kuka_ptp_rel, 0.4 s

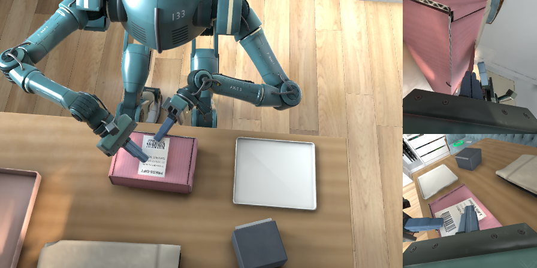R joints 90 36 -77 97 -86 48 -2, 551 3 117, 38 73 -57, 89 -46 0, 0. L joints 53 39 -56 135 14 -65 -30, 477 36 99, 84 -50 -21, 24 -1 97, 0. Torso joints 118. Base. Camera 1060 195 1315, -44 -3 -90, -8 100 1

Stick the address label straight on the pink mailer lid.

R: PTP_REL {A1 -1.91, A2 -1.90, A3 -2.19, A4 -0.58, A5 -3.10, A6 -3.09, A7 1.19}
L: PTP_REL {A1 -0.82, A2 0.27, A3 -0.29, A4 0.08, A5 -0.93, A6 0.56, A7 0.19}
L: GRIP(0.0)
